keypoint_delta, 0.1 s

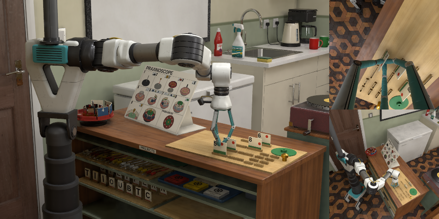R 222 662 2038, 0 100 0, 64 0 77, 0, tips 0 -7 199, 5 4 199, -5 4 199. Base. Camera 1543, 0 25 97, 100 0 0

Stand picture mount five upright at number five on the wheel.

R500465501497501496504501504t500512495i487490493m513490493 B500500500
